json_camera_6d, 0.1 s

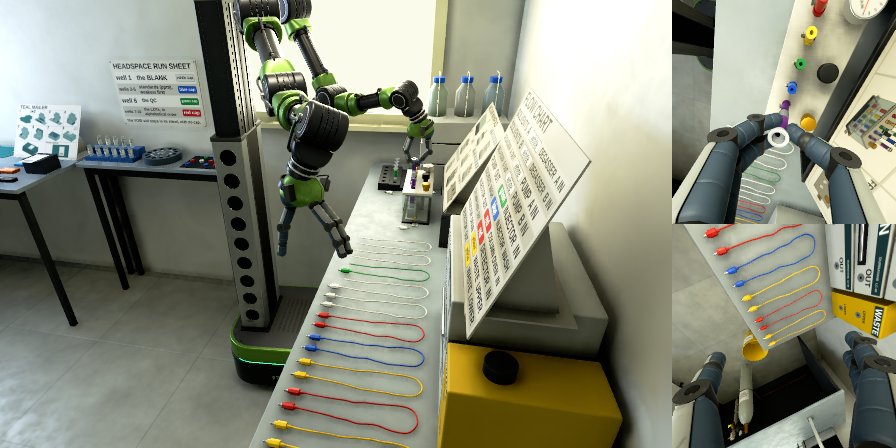R -47 48 839, 16 97 19, 85 -4 -53, 126, tips 0 -75 146, 12 74 147, -12 74 147. L 281 -221 1524, -6 89 44, 100 6 2, 2, tips 0 9 145, 12 -10 146, -12 -9 146. Base. Camera 757, -3 -88 -47
{"right": {"position": [-0.047, 0.048, 0.839], "rotation": [0.506, -0.245, 0.827, 0.847, -0.041, -0.530], "gripper": 0.126, "thumb": [0.000, -0.075, 0.146], "index": [0.012, 0.074, 0.147], "middle": [-0.012, 0.074, 0.147]}, "left": {"position": [0.281, -0.221, 1.524], "rotation": [0.014, -0.442, 0.897, 0.998, 0.062, 0.015], "gripper": 0.002, "thumb": [0.000, 0.009, 0.145], "index": [0.012, -0.010, 0.146], "middle": [-0.012, -0.009, 0.146]}, "base": [0.000, 0.000, 0.000]}

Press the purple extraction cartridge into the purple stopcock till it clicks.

{"right": {"position": [-0.047, 0.048, 0.839], "rotation": [0.506, -0.244, 0.827, 0.847, -0.041, -0.530], "gripper": 0.126, "thumb": [0.000, -0.075, 0.146], "index": [0.012, 0.074, 0.147], "middle": [-0.012, 0.074, 0.147]}, "left": {"position": [0.281, -0.212, 1.529], "rotation": [0.014, -0.443, 0.896, 0.998, 0.063, 0.015], "gripper": 0.000, "thumb": [0.000, -0.011, 0.134], "index": [0.012, 0.006, 0.139], "middle": [-0.012, 0.008, 0.138]}, "base": [0.000, 0.000, 0.000]}
